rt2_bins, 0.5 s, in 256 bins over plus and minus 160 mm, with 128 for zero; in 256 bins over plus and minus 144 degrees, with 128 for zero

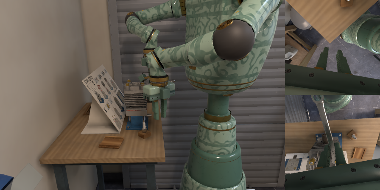R 293 -119 231, 0 0 -100, 17 99 0, 14. L 351 127 161, 0 0 -100, -97 -24 0, 22. Base. Camera 624 828 485, -27 -91 -31, -95 30 -4

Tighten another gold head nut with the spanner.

0 128 132 128 128 128 123 255 128 128 128 128 128 128 203 128 128 128
